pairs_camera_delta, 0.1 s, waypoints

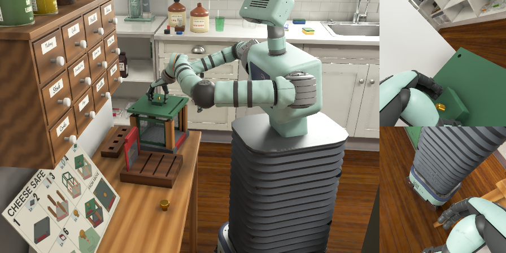R 43 -105 2056, 3 68 73, 34 68 -65, 43, tips 13 12 105, 18 67 105, 4 67 106. L -130 -111 1631, 1 89 46, 94 15 -31, 41, tips 13 -13 104, 16 -67 105, 3 -67 105. Base. Camera 1583, 0 -89 -45

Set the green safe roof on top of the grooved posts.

R: position x=+0 y=+0 z=+0 grip=-1 thumb thumb_x=+0 thumb_y=-1 thumb_z=+0 middle middle_x=+0 middle_y=+0 middle_z=+0 | L: position x=+0 y=+1 z=+1 grip=-15 thumb thumb_x=+4 thumb_y=-42 thumb_z=-17 index index_x=+1 index_y=+29 index_z=-9 middle middle_x=+2 middle_y=+17 middle_z=-5 | base forward=+0 left=+0 turn_left=+0.0
